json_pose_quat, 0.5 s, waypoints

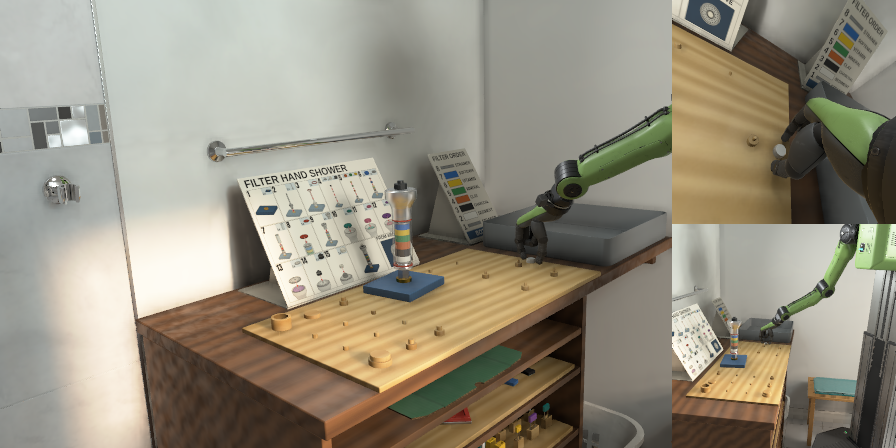R 386 -494 25, 0 0 -100, 66 -75 0, 21, tips 15 21 124, 15 71 126, 6 43 74, -10 41 66. Base. Camera 414 963 427, 29 -93 -21, -96 -29 -6
{"arm": {"position": [0.386, -0.494, 0.025], "rotation": [0.000, 0.936, 0.352, 0.001], "gripper": 0.021, "thumb": [0.015, 0.021, 0.124], "index": [0.015, 0.071, 0.126], "middle": [0.006, 0.043, 0.074], "ring": [-0.010, 0.041, 0.066]}, "base": [0.000, 0.000, 0.000]}

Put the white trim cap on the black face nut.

{"arm": {"position": [0.386, -0.494, 0.023], "rotation": [-0.001, 0.936, 0.351, 0.000], "gripper": 0.011, "thumb": [0.015, 0.029, 0.125], "index": [0.015, 0.063, 0.126], "middle": [0.006, 0.044, 0.074], "ring": [-0.010, 0.041, 0.065]}}
